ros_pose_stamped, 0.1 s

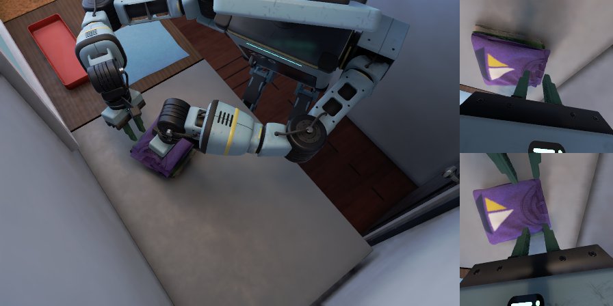R 516 -264 924, 13 28 -95, 99 -9 11, 27. L 527 -160 921, 8 -24 -97, 99 -9 10, 27. Base. Camera 833 185 1827, -39 -18 -90, -47 88 2
right_pose: {position: {x: 0.5160, y: -0.2638, z: 0.9235}, orientation: {x: -0.725, y: -0.671, z: -0.143, w: 0.060}}
right_gripper: {position: 0.0271}
left_pose: {position: {x: 0.5273, y: -0.1605, z: 0.9209}, orientation: {x: 0.738, y: 0.663, z: -0.052, w: 0.116}}
left_gripper: {position: 0.0274}
base: {forward: 0.0000, left: 0.0000, turn_left: 0.000}

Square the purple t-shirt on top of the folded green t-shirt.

right_pose: {position: {x: 0.4783, y: -0.2593, z: 0.9201}, orientation: {x: -0.724, y: -0.673, z: -0.140, w: 0.053}}
left_pose: {position: {x: 0.4893, y: -0.1583, z: 0.9175}, orientation: {x: 0.740, y: 0.663, z: -0.041, w: 0.109}}
